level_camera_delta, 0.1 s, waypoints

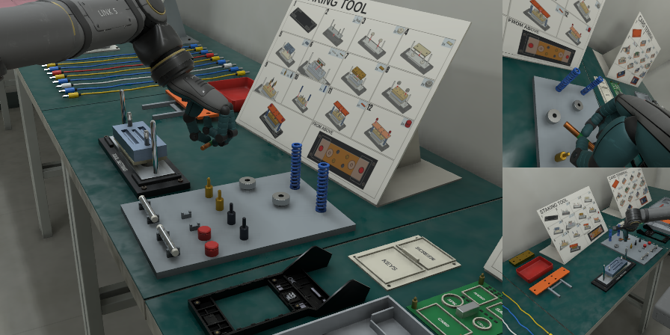R -56 348 816, 0 100 0, 91 -1 -42, 0, tips 15 30 90, 16 44 92, 6 38 54. Base. Camera 434, 0 42 91, 100 -1 0

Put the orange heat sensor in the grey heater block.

R460482537500469501501t500503499i501496498m500500500
